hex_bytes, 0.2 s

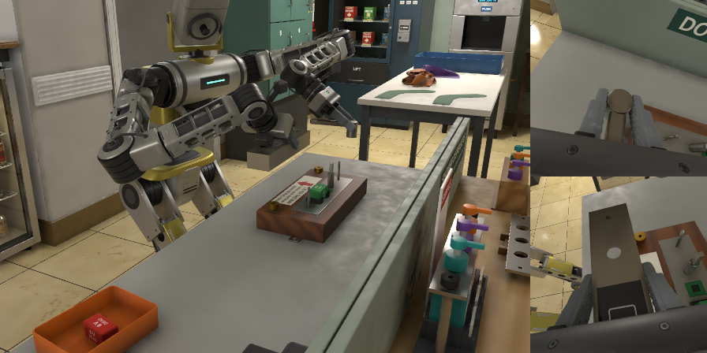R 42 337 1171, 35 62 70, 89 0 -45, 56. L 232 327 1304, 74 61 -27, -34 0 -94, 27. Base. Camera 493, 0 34 94, 100 0 0

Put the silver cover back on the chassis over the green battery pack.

828A4C7D67FB80381295A800800800800800800FF5800800800
